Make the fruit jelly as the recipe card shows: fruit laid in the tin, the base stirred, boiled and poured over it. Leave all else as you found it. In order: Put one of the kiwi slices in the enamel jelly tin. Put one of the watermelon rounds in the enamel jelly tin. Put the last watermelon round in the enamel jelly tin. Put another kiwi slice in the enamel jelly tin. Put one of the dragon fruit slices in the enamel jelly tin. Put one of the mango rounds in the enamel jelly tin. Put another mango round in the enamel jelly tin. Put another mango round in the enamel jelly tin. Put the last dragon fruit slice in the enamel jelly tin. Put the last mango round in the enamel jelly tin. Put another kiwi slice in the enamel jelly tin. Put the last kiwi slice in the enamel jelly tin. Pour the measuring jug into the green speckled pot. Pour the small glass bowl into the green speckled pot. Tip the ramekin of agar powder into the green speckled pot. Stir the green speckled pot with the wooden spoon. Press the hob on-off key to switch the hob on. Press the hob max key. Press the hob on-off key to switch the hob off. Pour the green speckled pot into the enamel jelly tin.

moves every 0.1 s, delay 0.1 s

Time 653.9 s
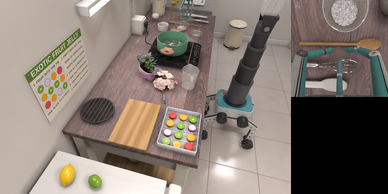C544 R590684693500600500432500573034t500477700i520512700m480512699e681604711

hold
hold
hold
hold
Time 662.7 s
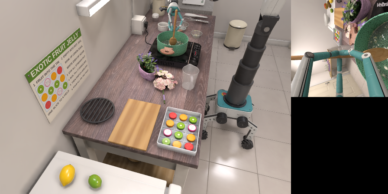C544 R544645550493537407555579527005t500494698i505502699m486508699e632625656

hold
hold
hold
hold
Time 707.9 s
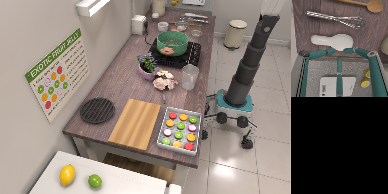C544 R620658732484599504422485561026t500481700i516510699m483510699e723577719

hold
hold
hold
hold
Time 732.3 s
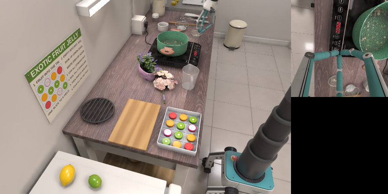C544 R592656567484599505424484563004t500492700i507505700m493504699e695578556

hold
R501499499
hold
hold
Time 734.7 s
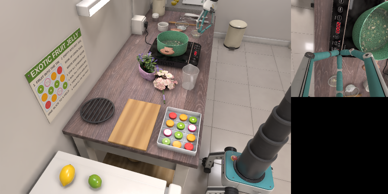C544 R592656567484599505424484563004t500492700i507505700m493504699e695578556

hold
hold
hold
hold
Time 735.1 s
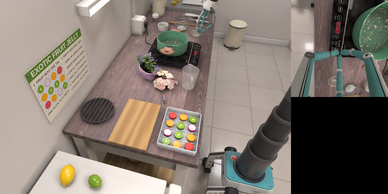C544 R592656567484599505424484563004t500492700i507505700m493504699e695578556

hold
hold
hold
hold
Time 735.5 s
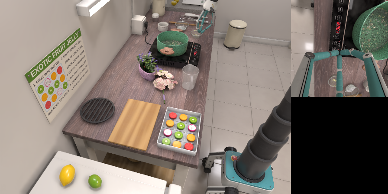C544 R592656567484599505424484563004t500492700i507505700m493504699e695578556

hold
hold
hold
hold
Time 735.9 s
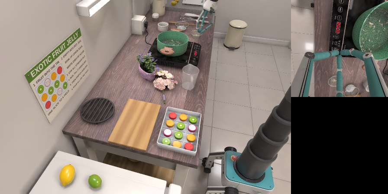C544 R592656567484599505424484563004t500492700i507505700m493504699e695578556

hold
hold
hold
hold
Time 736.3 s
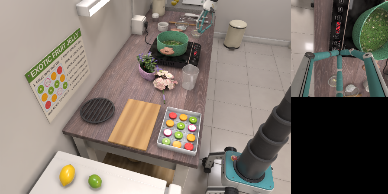C544 R592656567484599505424484563004t500492700i507505700m493504699e695578556

hold
hold
hold
hold
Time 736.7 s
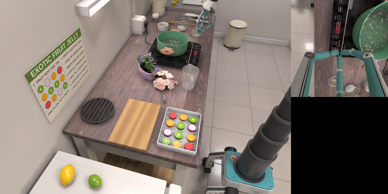C544 R592656567484599505424484563004t500492700i507505700m493504699e695578556

hold
hold
hold
hold
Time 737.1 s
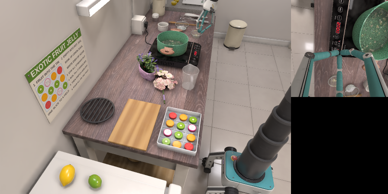C544 R592656567484599505424484563004t500492700i507505700m493504699e695578556

hold
hold
hold
hold
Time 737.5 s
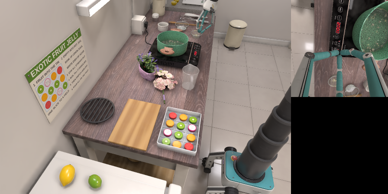C544 R592656567484599505424484563004t500492700i507505700m493504699e695578556

hold
hold
hold
hold
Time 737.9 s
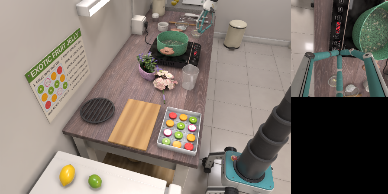C544 R592656567484599505424484563004t500492700i507505700m493504699e695578556

hold
hold
hold
hold
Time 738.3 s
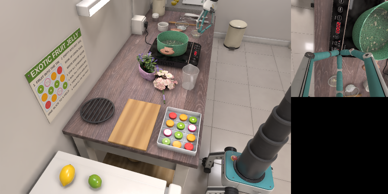C544 R592656567484599505424484563004t500492700i507505700m493504699e695578556

hold
hold
hold
hold
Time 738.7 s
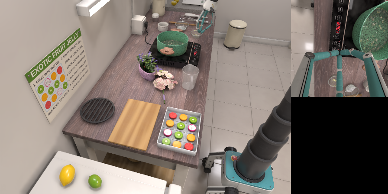C544 R592656567484599505424484563004t500492700i507505700m493504699e695578556

hold
hold
hold
hold
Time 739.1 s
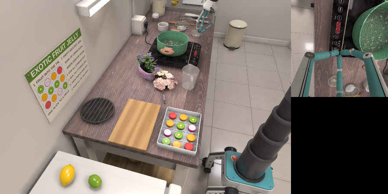C544 R592656567484599505424484563004t500492700i507505700m493504699e695578556

hold
hold
hold
hold
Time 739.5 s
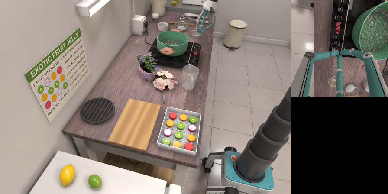C544 R592656567484599505424484563004t500492700i507505700m493504699e695578556

hold
hold
hold
hold
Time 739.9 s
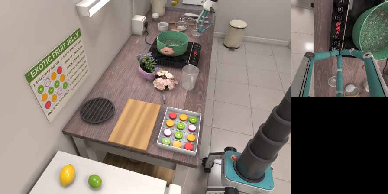C544 R592656567484599505424484563004t500492700i507505700m493504699e695578556

hold
hold
hold
hold
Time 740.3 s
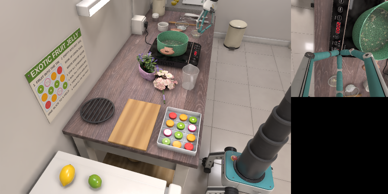C544 R592656567484599505424484563004t500492700i507505700m493504699e695578556

hold
hold
hold
hold
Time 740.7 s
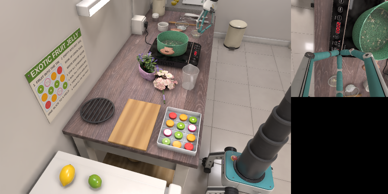C544 R592656567484599505424484563004t500492700i507505700m493504699e695578556

hold
hold
hold
hold
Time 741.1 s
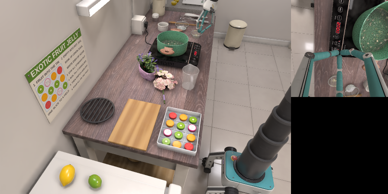C544 R592656567484599505424484563004t500492700i507505700m493504699e695578556

hold
hold
hold
hold
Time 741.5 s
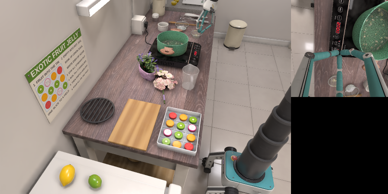C544 R592656567484599505424484563004t500492700i507505700m493504699e695578556

hold
hold
hold
hold
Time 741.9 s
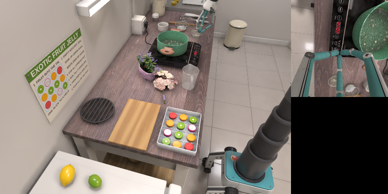C544 R592656567484599505424484563004t500492700i507505700m493504699e695578556

hold
hold
hold
hold
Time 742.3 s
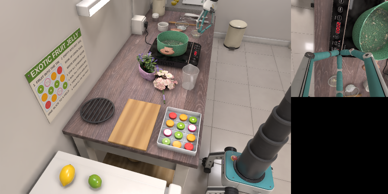C544 R592656567484599505424484563004t500492700i507505700m493504699e695578556

hold
hold
hold
hold
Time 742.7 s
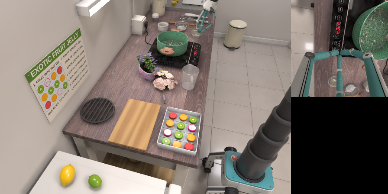C544 R592656567484599505424484563004t500492700i507505700m493504699e695578556

hold
hold
hold
hold
